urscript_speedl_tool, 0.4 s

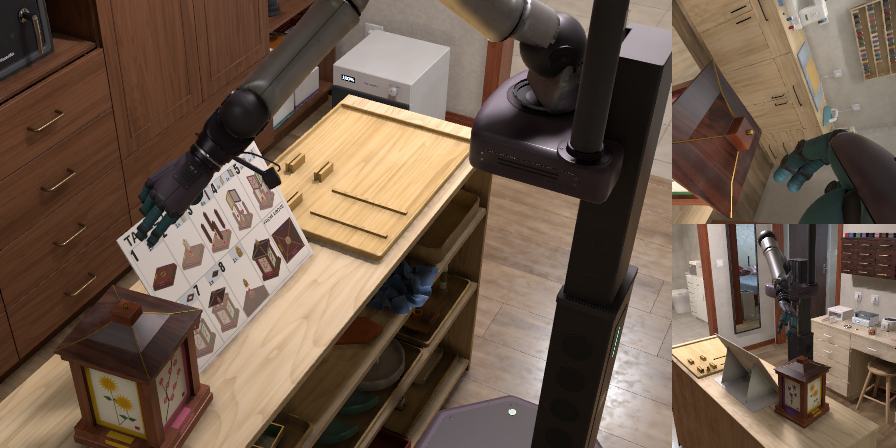R -288 942 1249, -49 85 20, -47 -7 -88, 50, tips 15 14 124, 24 79 126, 6 79 125, -10 40 66, -21 39 59. Base. Camera 2148, 0 60 80, 100 0 0

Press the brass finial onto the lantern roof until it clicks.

speedl(in_tool([-0.082, -0.212, -0.002, 0.04, 0.13, 0.51]), a=5)
rq_move(122)
set_thumb([0.000, 0.000, 0.000])
set_index([0.000, 0.000, 0.000])
set_middle([0.000, 0.000, 0.000])
set_ring([0.000, 0.000, 0.000])
set_little([0.000, 0.000, 0.000])
set_base([0.000, 0.000, 0.000])
